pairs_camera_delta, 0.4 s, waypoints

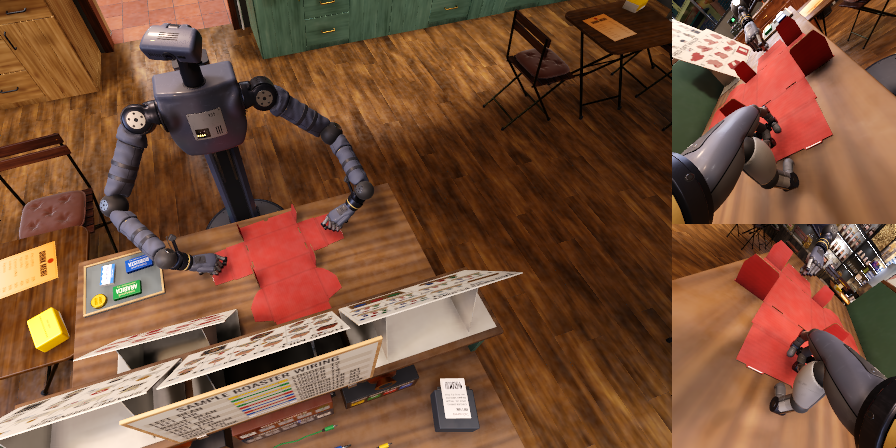R -472 178 1555, 13 53 84, 94 -33 6, 29, tips 16 17 107, 16 77 107, 6 44 75, -10 40 66, -21 39 59. L -6 12 1662, -10 61 78, 88 -32 36, 28, tips 16 -17 107, 16 -77 108, 7 -43 74, -10 -40 66, -21 -39 59. Base. Camera 1382, -1 -57 -82

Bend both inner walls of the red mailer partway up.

R: position x=+1 y=+3 z=+7 rotation rx=-0.1 ry=-0.1 rz=+0.0 thumb thumb_x=+0 thumb_y=+0 thumb_z=+0 index index_x=+0 index_y=+0 index_z=+0 middle middle_x=+0 middle_y=-1 middle_z=-1 ring ring_x=+0 ring_y=+0 ring_z=+0 little little_x=+0 little_y=+0 little_z=+0 | L: position x=-1 y=+5 z=+6 rotation rx=+0.0 ry=+0.2 rz=-0.1 grip=+1 thumb thumb_x=-1 thumb_y=+1 thumb_z=+0 index index_x=-1 index_y=+1 index_z=+0 middle middle_x=+0 middle_y=+0 middle_z=+0 ring ring_x=+0 ring_y=+0 ring_z=+0 little little_x=+1 little_y=+0 little_z=-1 | base forward=+0 left=+0 turn_left=+0.0
